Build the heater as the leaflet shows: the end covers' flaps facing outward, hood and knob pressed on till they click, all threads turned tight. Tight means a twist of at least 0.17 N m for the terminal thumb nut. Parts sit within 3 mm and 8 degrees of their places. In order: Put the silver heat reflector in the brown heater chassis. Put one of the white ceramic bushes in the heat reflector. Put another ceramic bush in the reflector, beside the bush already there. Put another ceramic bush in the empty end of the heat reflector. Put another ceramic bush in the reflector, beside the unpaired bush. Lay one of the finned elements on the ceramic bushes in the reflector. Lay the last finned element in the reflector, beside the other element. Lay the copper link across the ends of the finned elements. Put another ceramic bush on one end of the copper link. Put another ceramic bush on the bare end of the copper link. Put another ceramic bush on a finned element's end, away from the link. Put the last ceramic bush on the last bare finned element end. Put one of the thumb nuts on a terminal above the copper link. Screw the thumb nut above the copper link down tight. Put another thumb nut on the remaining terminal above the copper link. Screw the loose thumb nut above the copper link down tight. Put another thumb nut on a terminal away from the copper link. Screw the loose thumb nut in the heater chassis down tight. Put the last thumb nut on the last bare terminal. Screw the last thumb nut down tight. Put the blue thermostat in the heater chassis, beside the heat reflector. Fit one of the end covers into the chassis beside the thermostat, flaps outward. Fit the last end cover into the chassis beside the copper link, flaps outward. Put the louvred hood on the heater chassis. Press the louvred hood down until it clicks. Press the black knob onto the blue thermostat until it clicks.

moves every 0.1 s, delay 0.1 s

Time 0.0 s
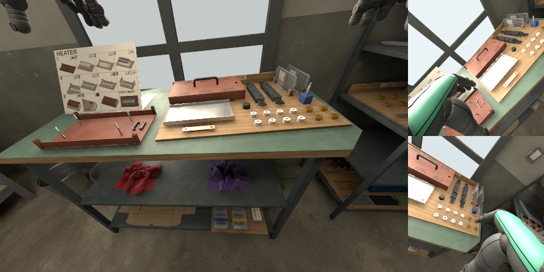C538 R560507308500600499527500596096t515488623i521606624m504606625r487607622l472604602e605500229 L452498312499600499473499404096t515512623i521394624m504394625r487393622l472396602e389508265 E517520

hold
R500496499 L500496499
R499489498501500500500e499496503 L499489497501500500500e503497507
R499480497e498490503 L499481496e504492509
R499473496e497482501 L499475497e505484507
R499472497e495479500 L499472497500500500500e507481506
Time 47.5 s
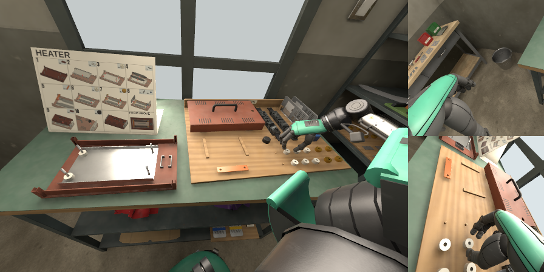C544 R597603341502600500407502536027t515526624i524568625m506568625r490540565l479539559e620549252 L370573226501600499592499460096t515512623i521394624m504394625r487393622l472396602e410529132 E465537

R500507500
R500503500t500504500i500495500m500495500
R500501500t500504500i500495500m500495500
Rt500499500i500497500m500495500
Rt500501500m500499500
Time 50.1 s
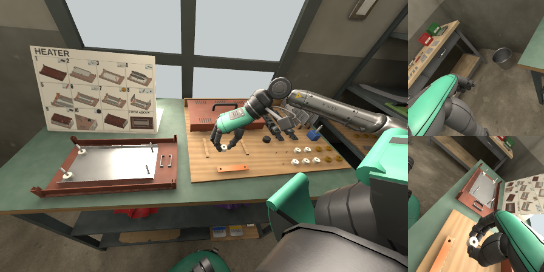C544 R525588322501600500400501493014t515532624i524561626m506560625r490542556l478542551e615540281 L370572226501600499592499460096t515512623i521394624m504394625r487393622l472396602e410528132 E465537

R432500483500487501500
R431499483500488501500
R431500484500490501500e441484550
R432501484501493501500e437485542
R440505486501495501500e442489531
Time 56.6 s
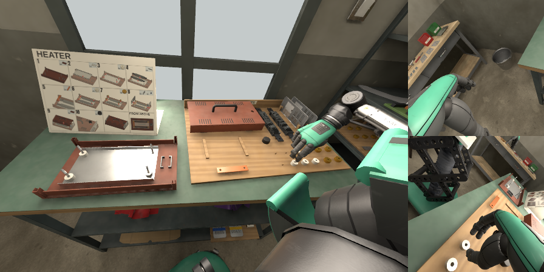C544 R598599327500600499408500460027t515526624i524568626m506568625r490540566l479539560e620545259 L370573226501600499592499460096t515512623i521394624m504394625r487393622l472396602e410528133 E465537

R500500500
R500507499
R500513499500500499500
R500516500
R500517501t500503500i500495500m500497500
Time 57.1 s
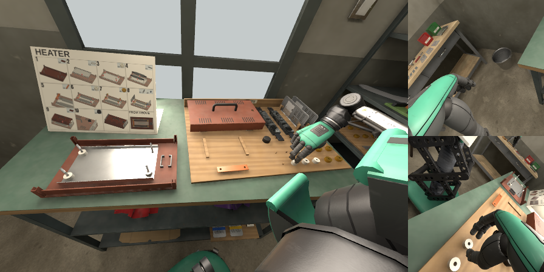C544 R599602327501600499409501460027t515526624i524568626m506568625r490540566l479539560e620545259 L370572226501600499592499460096t515512623i521394624m504394625r487393622l472396602e410529132 E465537

R500512501t500505500i500493500m500495500
R500507500t500505500m500495500
R500503499t500505500i500493500m500495500
Rt500504500i500498499m500495500
R500501500t500499500m500497500
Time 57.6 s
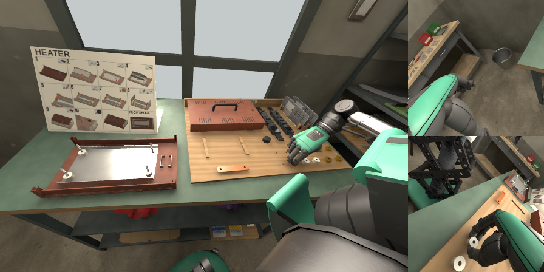C544 R599606327501600499409501460016t515530625i524561626m506562626r490540566l479539560e620545260 L370572226501600499592499460096t515512623i521394624m504394625r487393622l472396602e410529132 E465537

Rt501504499i499496499m500498499
Rt501509497i499494498m500497498r500500497l500500498
Rl501500497
R501499500i499494498m500496498
R500494500t501509498r500500497l501501497
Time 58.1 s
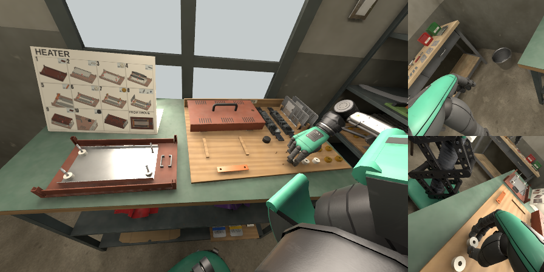C544 R599607327501600499409501460014t515531624i524560625m506561625r490540564l479539558e620545260 L370572226501600499592499460096t515512623i521394624m504394625r487393622l472396602e410529132 E465537

R500489500
R500488500r500500497l500500498
R498488500r500500497l500500498
R485477501t501510497l500500498e500500499
R468465501500499500500r500501497l500501498e500499500
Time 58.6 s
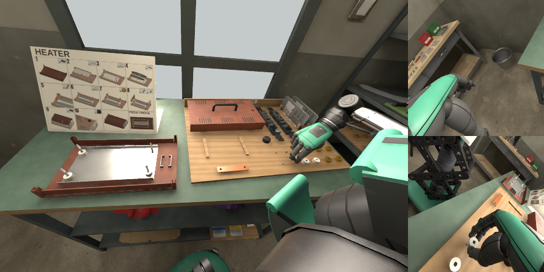C544 R598601327501600499408501460014t515531624i524560625m507561625r491540559l479539554e620544259 L370572226501600499592499460096t515512623i521394624m504394625r487393622l472396602e410529132 E465537

R450466501500498500500i498494498l500501498e499500507
R438477501500498500500t501511497i498493498m499495498
R432488502500497500500r499501499l500501499
R430493502500497501500l500501499e496496526
R429497502500496501500m500495498r499501499e493497533
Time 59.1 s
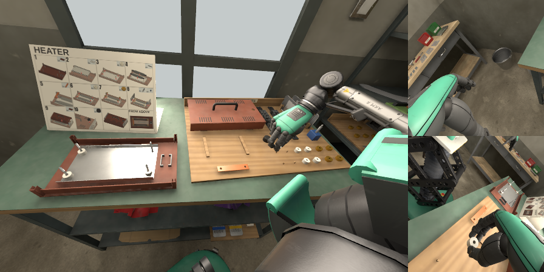C544 R569588328502600500410502456013t515532624i524560626m506561625r490541557l479541552e620542264 L371571226501600499592499460096t515512623i521394624m504394625r487393622l472396602e411529132 E465537

R429498502500496501500e490494539
R429500502500496501500e485492543
R429500502500496501500
R429500502500495501500
R429500502500495501500
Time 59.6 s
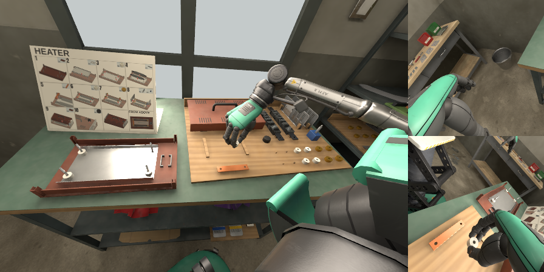C544 R532588328502600499414502449013t515532624i524560626m506560625r490542556l478542551e613539285 L371572226501600499592499460096t515512623i521394624m504394625r487393622l472396602e410529132 E465537

R429500502501496501500
R429500502501496501500
R429500502501496502500e451487542
R429500502500497502500e445487538
R429500502501498501500
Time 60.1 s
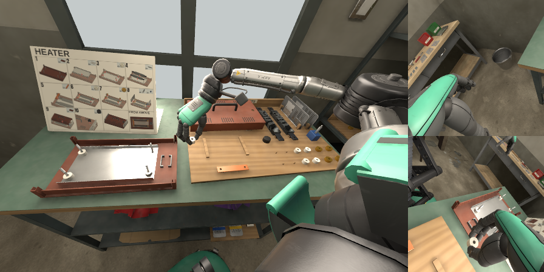C544 R495588329502600499418501442013t515532624i524560626m506560625r490542556l478542551e591533311 L370572226501600499592499460096t515512623i521394624m504394625r487393622l472396602e410529132 E465537

R430502502501498501500
R438506502
R450511502
R471511502501500501500
R490508501
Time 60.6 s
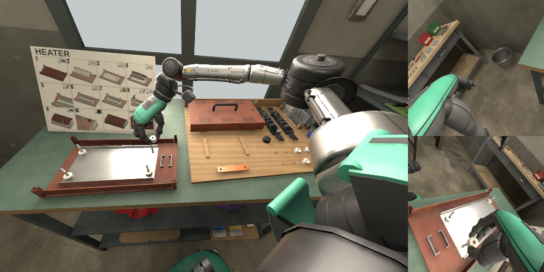C544 R464591329502600499420501440013t515532624i524560626m506560625r490542556l478542551e562531323 L370572226501600498592499460096t515512623i521394624m504394625r487393622l472396602e410529132 E465537

R499505501
R501502501
hold
hold
hold
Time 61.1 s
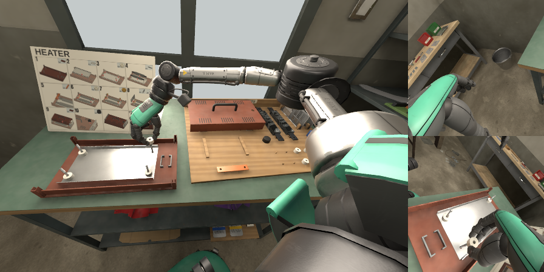C544 R463593330501600500420501440013t515532624i524560626m506560625r490542556l478542551e560532324 L370572226501600499592499460096t515512623i521394624m504394625r487393622l472396602e410529132 E465537

R500500500
R499501500
R499503500
R500505500
R500506499t500512497r500501499
R500506499
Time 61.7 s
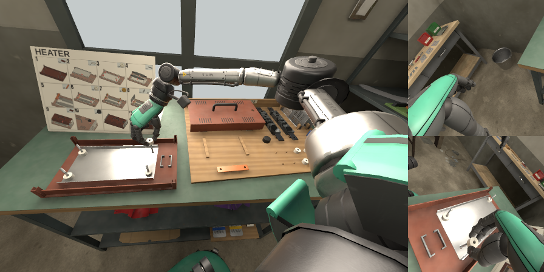C544 R463594330501600500420501440013t515532624i524560626m506560625r490542556l478542551e559532324 L370572226501600499592499460096t515512623i521394624m504394625r487393622l472396602e410529132 E465537

R500499500
hold
R500500500
hold
hold
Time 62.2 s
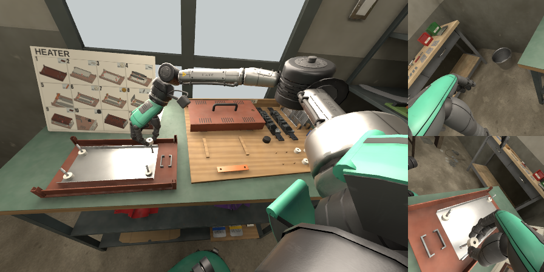C544 R463594330501600500420501440013t514532624i524559626m506561625r490543556l478542551e559532324 L370572226501600499592499460096t515512623i521394624m504394625r487393622l472396602e410529132 E465537

hold
R500497500
R500495500
hold
hold
